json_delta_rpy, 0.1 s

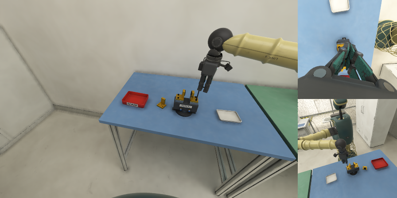R 686 -222 202, 0 0 -100, -88 47 0, 4. Base. Camera 135 8 549, 78 8 -63, 10 -99 0

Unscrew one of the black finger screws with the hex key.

{"arm": {"position": {"x": 3.4, "y": -0.7, "z": 0.0}, "rotation": {"roll": 0.1, "pitch": 0.1, "yaw": 10.8}, "grip": 0.00}}
